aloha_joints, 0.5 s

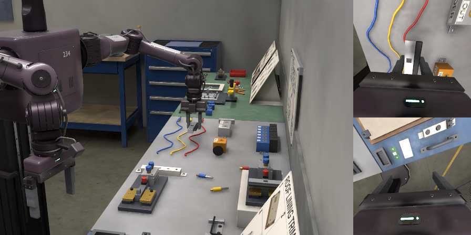R joints -22 121 15 124 -65 18 138, 384 -340 211, 0 0 -100, 0 -100 0, 110. L joints 93 94 -112 77 -71 4 -5, 320 635 77, 1 0 -100, 98 20 1, 39. Torso joints 810. Base. Camera 1018 -998 694, -41 86 -31, 90 43 -1
[1.616, 1.649, -1.950, 1.350, -1.234, 0.066, -0.082, 0.36, -0.387, 2.113, 0.255, 2.156, -1.134, 0.312, 2.401, 1.00, 0.810, 0.000, 0.000, 0.000]

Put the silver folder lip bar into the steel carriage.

[1.702, 1.715, -1.865, 1.733, -1.411, -0.047, -0.033, 0.00, -0.387, 2.114, 0.257, 2.155, -1.135, 0.315, 2.401, 1.00, 0.809, 0.000, 0.000, 0.001]
